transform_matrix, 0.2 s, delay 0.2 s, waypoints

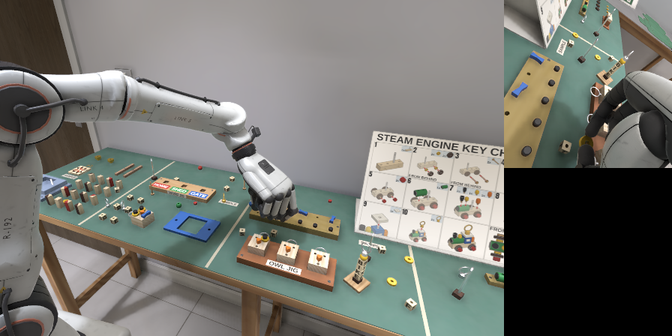R 475 -379 68, 0 1 -100, -36 -93 -1, 5, tips 24 48 154, 25 84 156, 9 64 90, -14 60 80, -31 59 73. Camera -124 -455 530, 87 19 -45, 23 -97 2
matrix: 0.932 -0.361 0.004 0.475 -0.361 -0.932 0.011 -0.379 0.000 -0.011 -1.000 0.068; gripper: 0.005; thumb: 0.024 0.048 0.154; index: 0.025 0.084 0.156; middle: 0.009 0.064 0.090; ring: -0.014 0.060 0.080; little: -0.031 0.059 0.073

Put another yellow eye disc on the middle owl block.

matrix: 0.893 -0.449 -0.003 0.413 -0.449 -0.893 -0.005 -0.439 -0.001 0.006 -1.000 0.065; gripper: 0.000; thumb: 0.025 0.052 0.153; index: 0.025 0.080 0.155; middle: 0.009 0.064 0.091; ring: -0.014 0.060 0.079; little: -0.031 0.060 0.073
